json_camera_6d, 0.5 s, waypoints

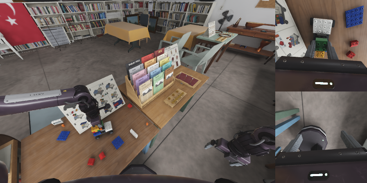R 450 352 509, 0 70 71, 77 45 -44, 110. L -254 215 621, 0 69 72, 38 66 -64, 30. Base. Head 0 46. Camera 715, 0 -70 -72
{"right": {"position": [0.450, 0.352, 0.509], "rotation": [0.633, -0.551, 0.544, 0.774, 0.454, -0.441], "gripper": 0.110}, "left": {"position": [-0.254, 0.215, 0.621], "rotation": [0.923, -0.278, 0.266, 0.385, 0.663, -0.642], "gripper": 0.030}, "base": [0.000, 0.000, 0.000], "head": [-0.001, 0.798]}

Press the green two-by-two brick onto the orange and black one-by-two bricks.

{"right": {"position": [0.450, 0.352, 0.510], "rotation": [0.633, -0.551, 0.543, 0.774, 0.454, -0.442], "gripper": 0.110}, "left": {"position": [-0.256, 0.220, 0.623], "rotation": [0.922, -0.277, 0.269, 0.387, 0.661, -0.643], "gripper": 0.000}, "base": [0.000, 0.000, 0.000], "head": [0.001, 0.800]}
